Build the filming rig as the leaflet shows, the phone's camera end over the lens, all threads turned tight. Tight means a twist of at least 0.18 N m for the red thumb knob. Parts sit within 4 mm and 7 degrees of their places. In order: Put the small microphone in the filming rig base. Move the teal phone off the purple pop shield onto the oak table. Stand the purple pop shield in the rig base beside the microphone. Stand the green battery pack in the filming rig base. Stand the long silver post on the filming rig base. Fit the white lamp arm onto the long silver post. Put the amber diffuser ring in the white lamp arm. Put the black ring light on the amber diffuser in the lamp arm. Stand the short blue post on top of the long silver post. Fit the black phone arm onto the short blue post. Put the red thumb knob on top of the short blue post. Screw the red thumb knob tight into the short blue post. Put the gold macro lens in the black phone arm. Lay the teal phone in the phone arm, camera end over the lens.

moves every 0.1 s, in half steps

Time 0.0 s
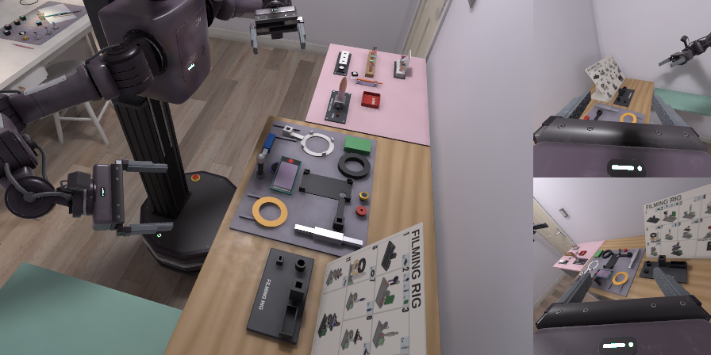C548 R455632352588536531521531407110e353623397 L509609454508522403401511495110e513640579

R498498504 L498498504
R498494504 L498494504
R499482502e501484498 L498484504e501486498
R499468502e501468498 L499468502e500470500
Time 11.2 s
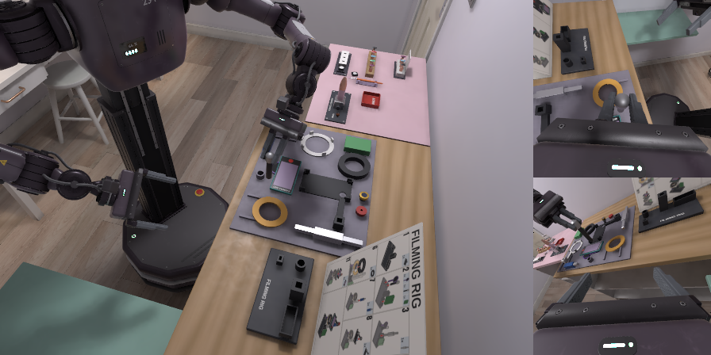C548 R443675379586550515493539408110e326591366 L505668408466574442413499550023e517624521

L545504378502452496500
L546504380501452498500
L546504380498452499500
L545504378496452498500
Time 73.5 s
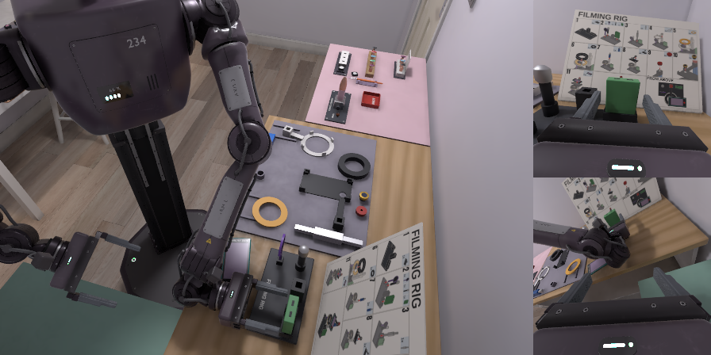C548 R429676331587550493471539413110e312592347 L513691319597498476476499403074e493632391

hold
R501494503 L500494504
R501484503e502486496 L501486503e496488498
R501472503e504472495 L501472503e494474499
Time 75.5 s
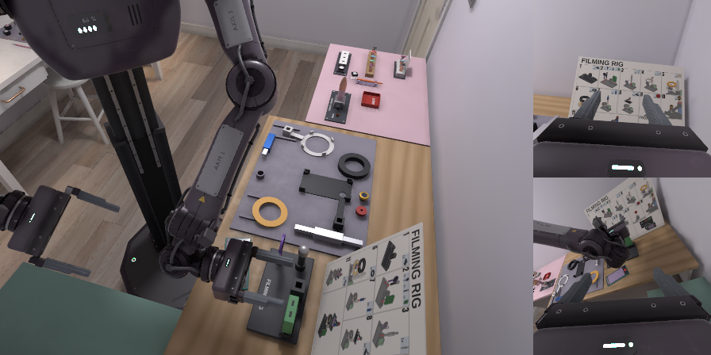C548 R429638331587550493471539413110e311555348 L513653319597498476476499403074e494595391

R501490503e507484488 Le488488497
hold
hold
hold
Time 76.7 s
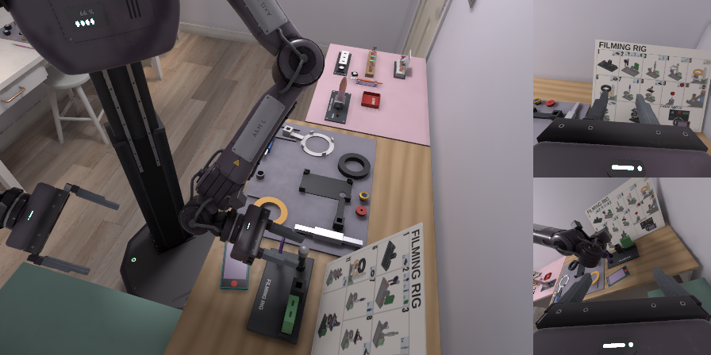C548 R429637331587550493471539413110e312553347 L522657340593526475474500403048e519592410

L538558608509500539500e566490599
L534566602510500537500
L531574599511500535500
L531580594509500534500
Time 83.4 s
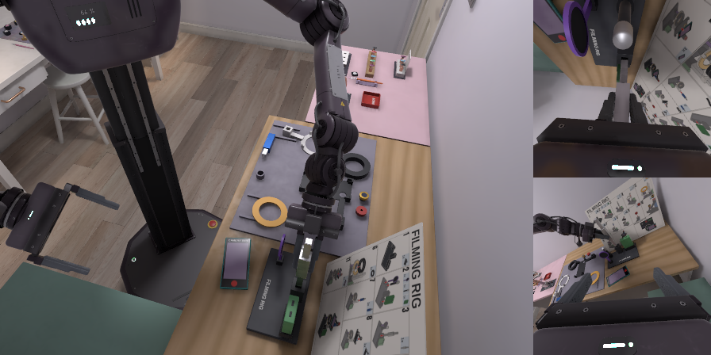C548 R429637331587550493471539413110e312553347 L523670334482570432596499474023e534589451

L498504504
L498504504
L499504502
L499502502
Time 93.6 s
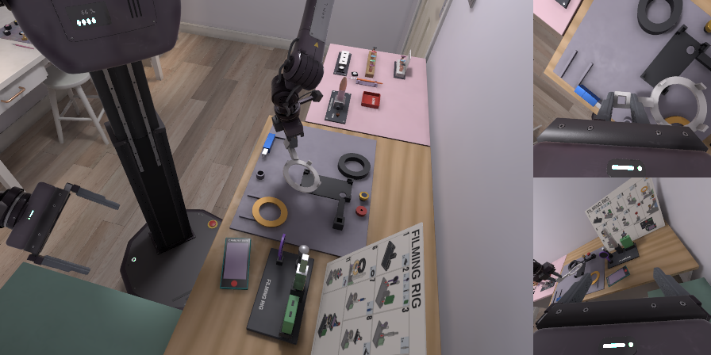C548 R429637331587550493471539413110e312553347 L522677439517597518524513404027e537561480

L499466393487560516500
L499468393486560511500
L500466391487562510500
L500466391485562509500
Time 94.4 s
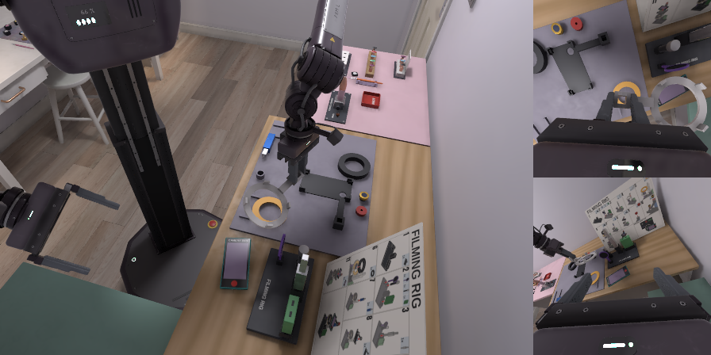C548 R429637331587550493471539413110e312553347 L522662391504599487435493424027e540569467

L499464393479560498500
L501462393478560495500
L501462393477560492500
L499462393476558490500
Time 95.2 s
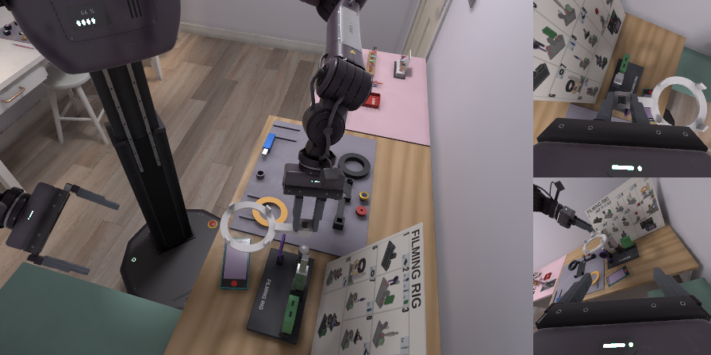C548 R429637331587550493471539413110e312553347 L522647343492590456400495508027e541576446

L499504436484536491500
L498526471492518494500
L499522493
L499508502497502501500
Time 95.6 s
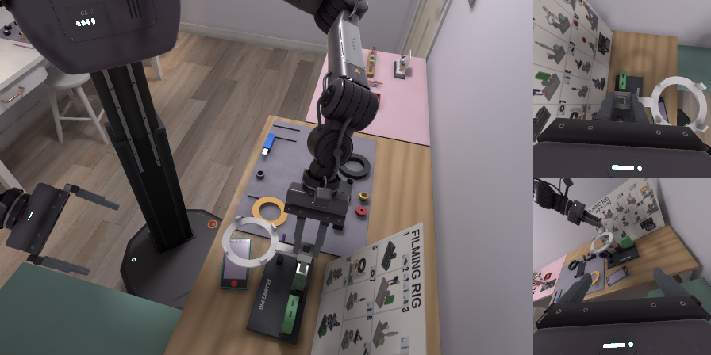C548 R429637331587550493471539413110e312553348 L522650333488587452403501526027e539578440

hold
hold
hold
hold
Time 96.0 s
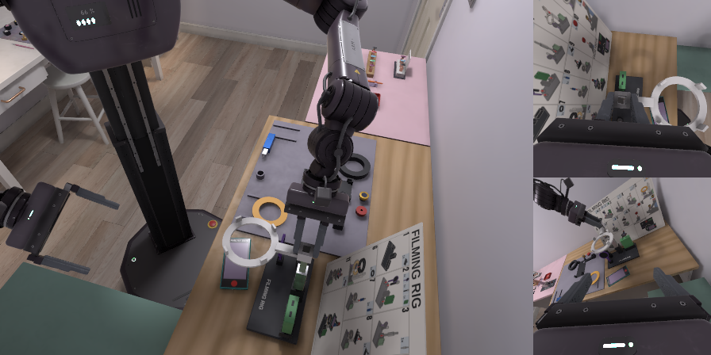C548 R429637331587550493471539413110e312553347 L522651333487586451404500526027e539578441

L501500503
L503502503499498502500
L500504504
L500504504
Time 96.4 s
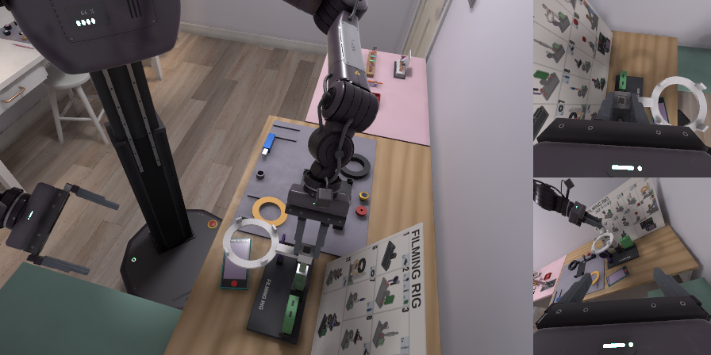C548 R429637331587550493471539413110e312553347 L522652333487586451403500526027e539579441

L501504503
L499504502
L499504502
L498504504
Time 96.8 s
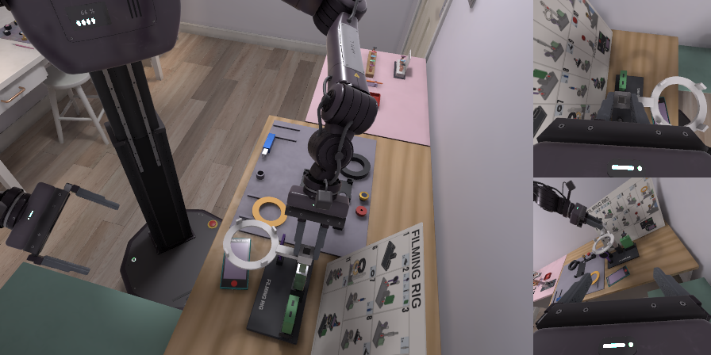C548 R429637331587550493471539413110e312553347 L522653333487586451403500526027e539579441

L498506504
L499508502
L499508502
L499508502
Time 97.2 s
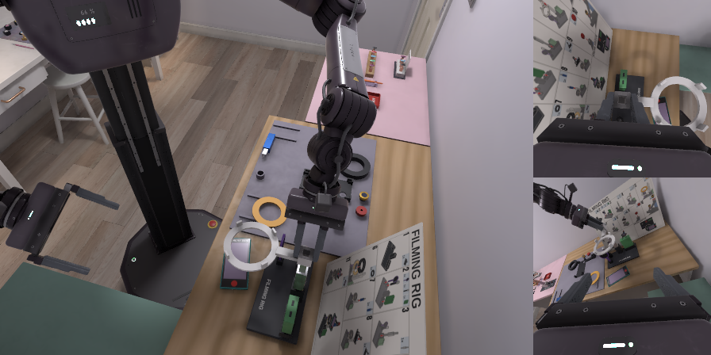C548 R429637331587550493471539413110e312553347 L522655333487586451403500525027e539580441

L499510502
L499510502
L498508504
L498508504
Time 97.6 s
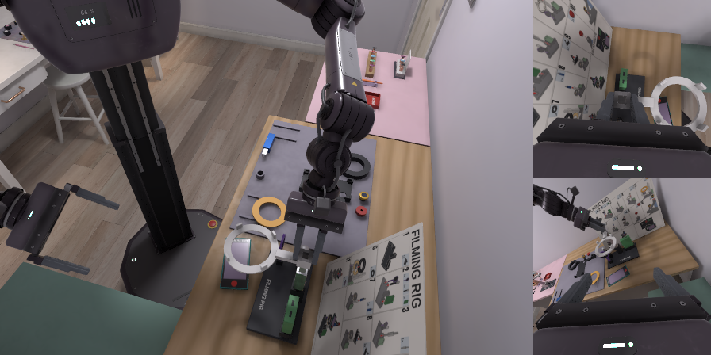C548 R429637331587550493471539413110e312553347 L522658333487586451403500526027e538581440

L499508502
L499508502
L499510502
L499510502
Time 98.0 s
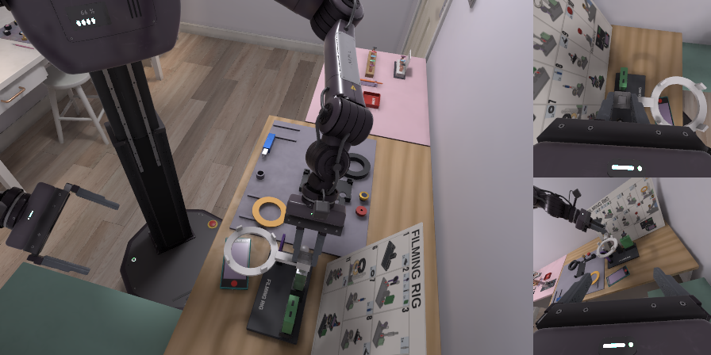C548 R429637331587550493471539413110e312553347 L522660333487586451403500526027e538582440

L499508502
L499508502
L498510504
L498510504
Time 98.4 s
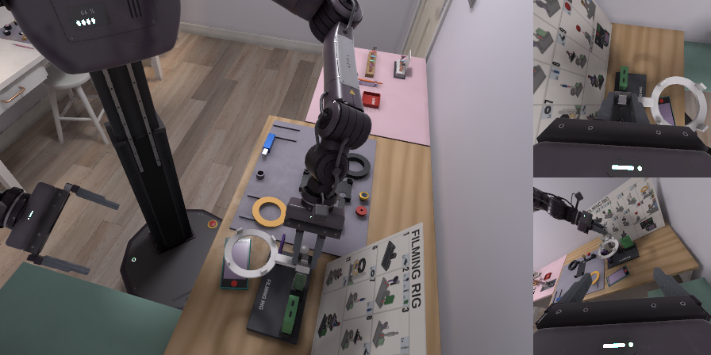C548 R429637331587550493471539413110e312553347 L522662333487586451403500525027e537582440

L499510502
L499508502
L499508502
L499508502
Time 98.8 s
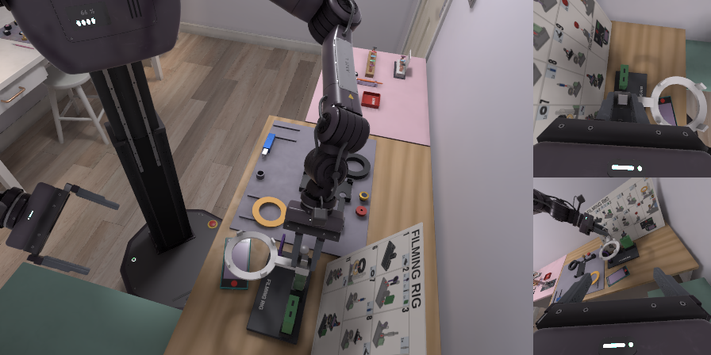C548 R429637331587550493471539413110e312553347 L522665333487586451403500526027e537583439

L499506502
L499504502
hold
hold
L499498502
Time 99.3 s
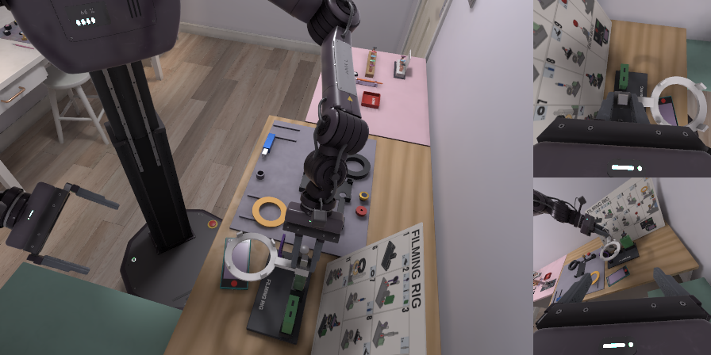C548 R429637331587550493471539413110e312553347 L522666333487586451403500526027e537584439

hold
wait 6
L499498502500500500514
hold
hold
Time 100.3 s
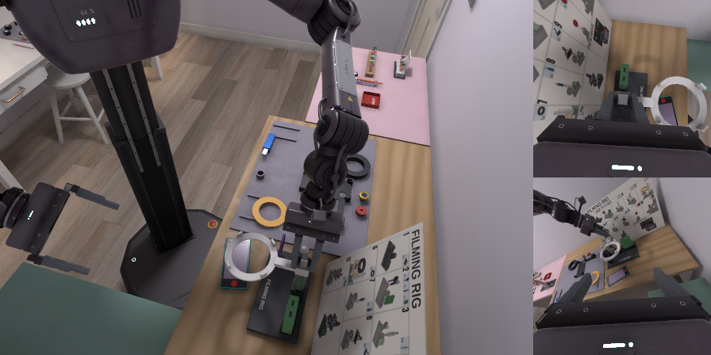C548 R429637331587550493471539413110e312553347 L522666333487586451403500526027e537584439

hold
hold
hold
L500496504
L503480514
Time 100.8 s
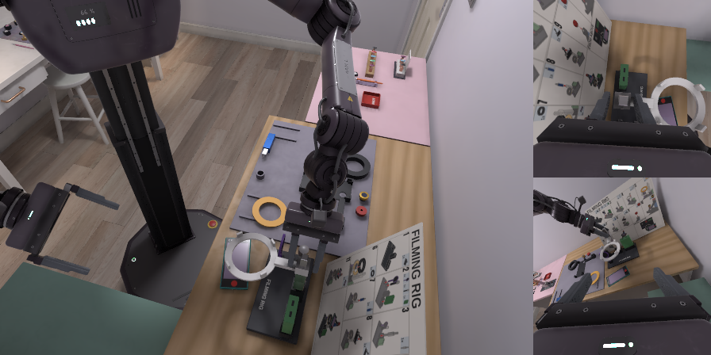C548 R429637331587550493471539413110e312553347 L522666333487586451403500526041e537584439

L505462524500498500500
L506446537500496500500
L499450556502490501540
L484486582505472502540
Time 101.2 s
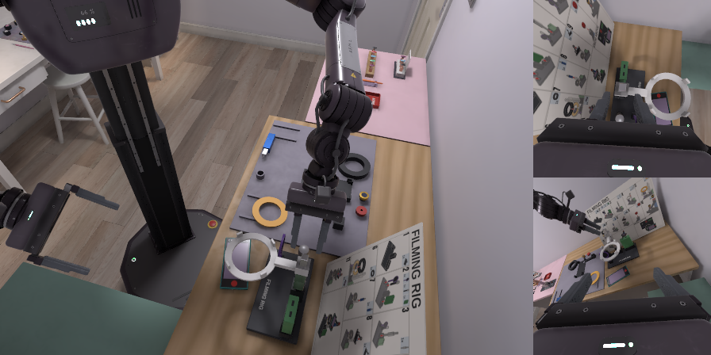C548 R429637331587550493471539413110e312553347 L523656341489586451402500521041e540578448

L468524604509454504540
L459544609509448504540
L457552608509446504540
L457554608507446505540
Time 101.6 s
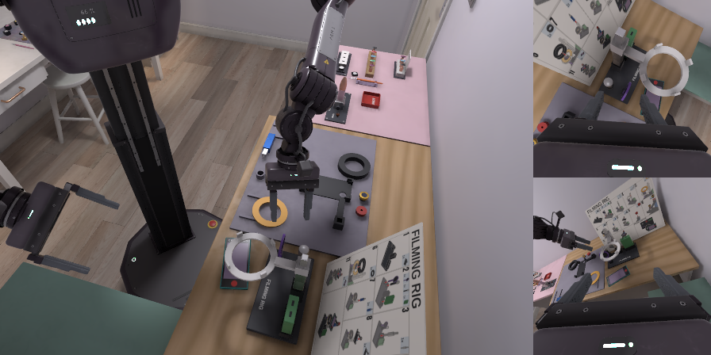C548 R429637331587550493471539413110e312553347 L515664364504590456401497484071e539577463

L458554606505446504539
L458554606504444502500
L460554607502446501500
L461558605500448500500
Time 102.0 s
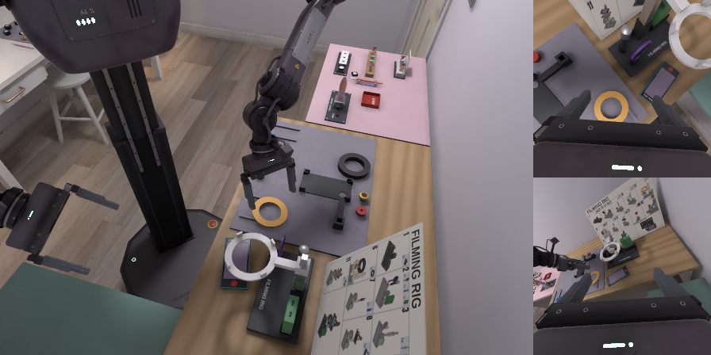C548 R429637331587550493471539413110e312553347 L506676387519591463417495445110e536578472

L467560590500452500500
L486558553500468500500
L501548513498486499500
L505528498
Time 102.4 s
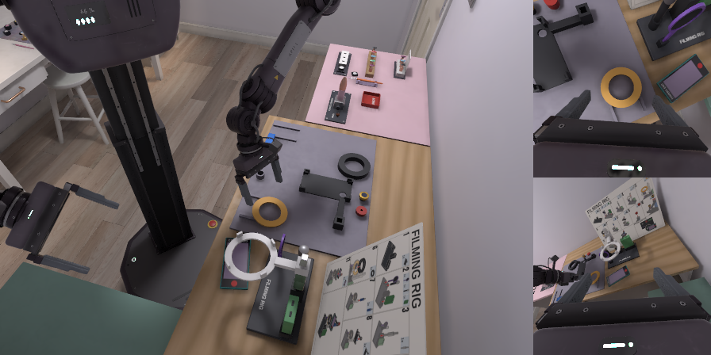C548 R429637331587550493471539413110e312553347 L503688400528591469433495426110e532584473

hold
hold
L499498502
L499502502
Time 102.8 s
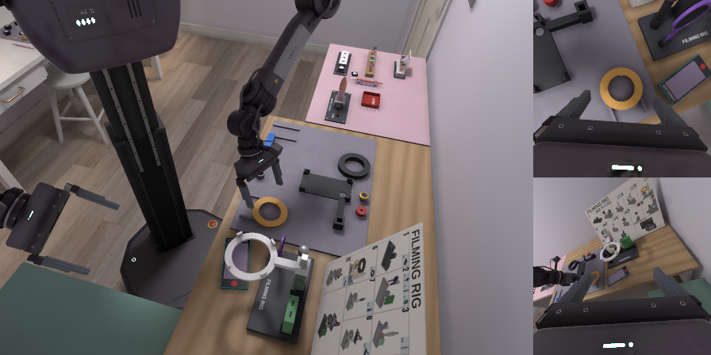C548 R429637331587550493471539413110e312553347 L503690399528591469433495426110e531585473

L504516495
L511530490
L517540486
L515544485
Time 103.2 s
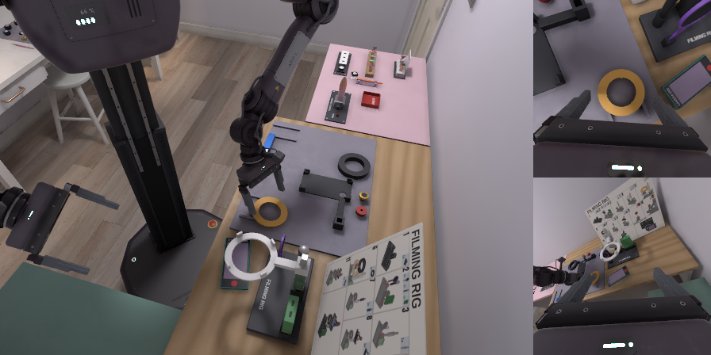C548 R429637331587550493471539413110e312553347 L505696397528591469433495426110e530588471

L511538490
L509528495
L506520496
L503514497
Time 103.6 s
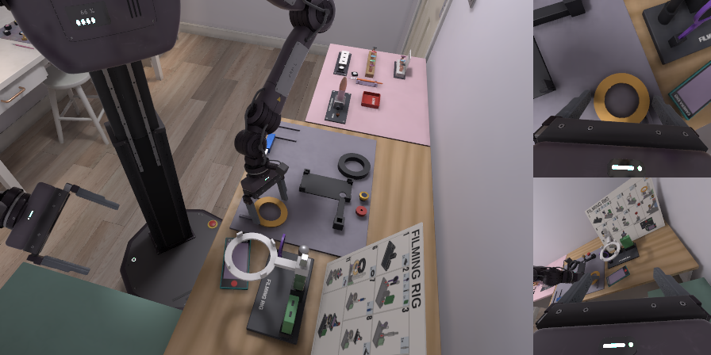C548 R429637331587550493471539413110e312553347 L508703395528591469433495426110e528592468

hold
hold
L499498502500500500480
hold
hold
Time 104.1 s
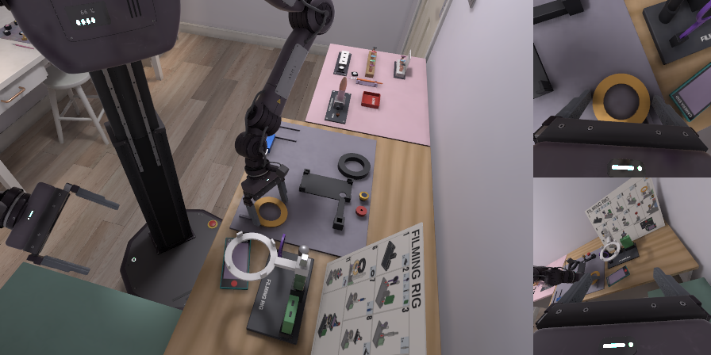C548 R429637331587550493471539413110e312553347 L508703394528591469433495426110e528593468

hold
hold
hold
hold
hold
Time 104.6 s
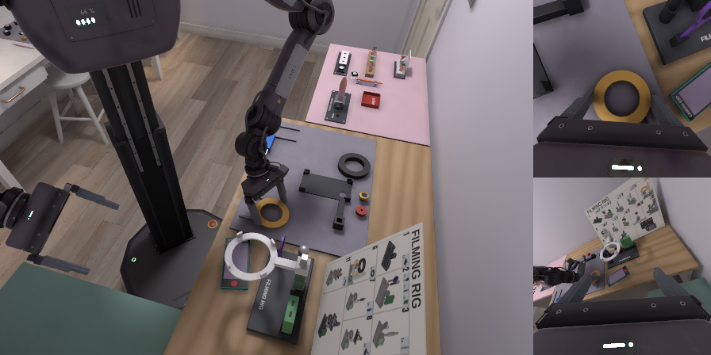C548 R429637331587550493471539413110e312553347 L508703394528591469433495426101e528593468

L499478502
L498454499
L498432495501498498500
L496418485501494498500
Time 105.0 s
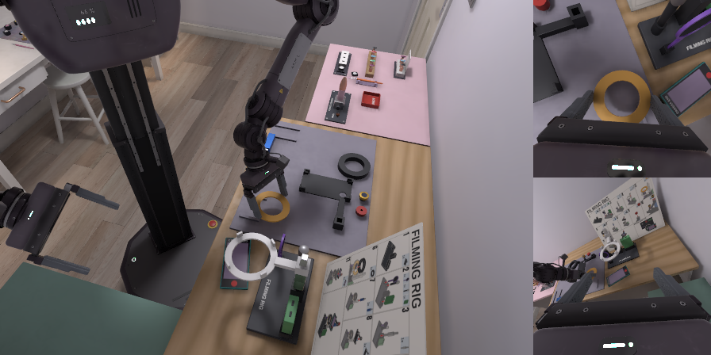C548 R429637331587550493471539413110e312553347 L507692393529591470434496425101e530588470

L490408467501490498500
L486404452501488498500
L487414449502488496500
L490430454500488496500
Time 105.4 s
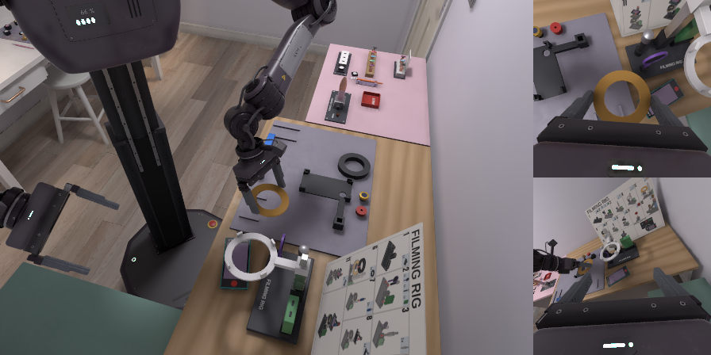C548 R429637331587550493471539413110e312553347 L505673383533590472440497420101e530590470

L491438457499488497500
L489440456499488497500
L490446454500486496500
L491452450501486494500e369590465
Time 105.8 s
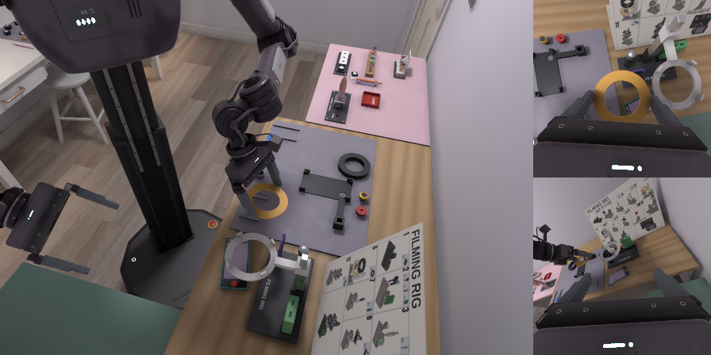C548 R429637331587550493471539413110e312553347 L503660373537589475449498414101e508611466

L489454445502484495500e401560446
L484458421501480494500e440538406
L479466397498476490500
L476498389498474490500
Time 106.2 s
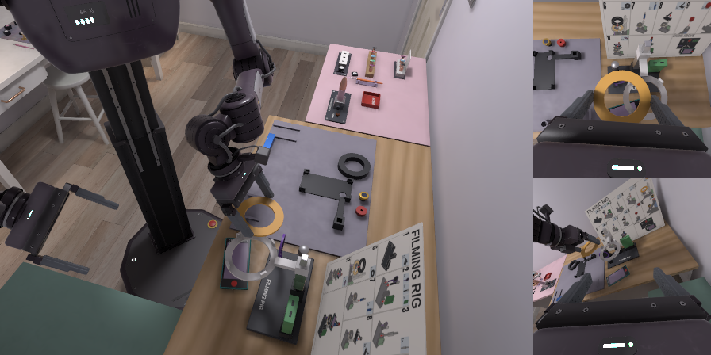C548 R429637331587550493471539413110e312553347 L499653354546587483464501407101e493621448

L479530399497474492500
L486548437498484495500
L493550475496494498500
L498532499
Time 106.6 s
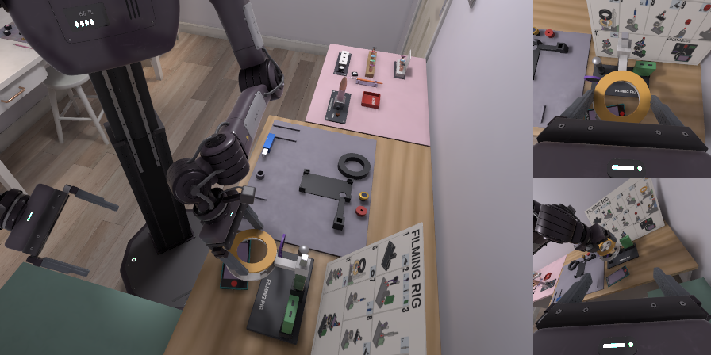C548 R429637330587550493471539413110e312553347 L496663341551585487474501403101e498616429

L502510505
hold
hold
hold
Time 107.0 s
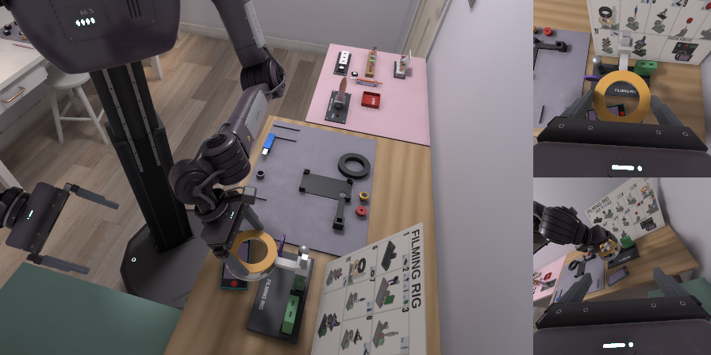C548 R429637331587550493471539413110e312553347 L496663341551585486474500403101e499616429

hold
hold
hold
L503498508
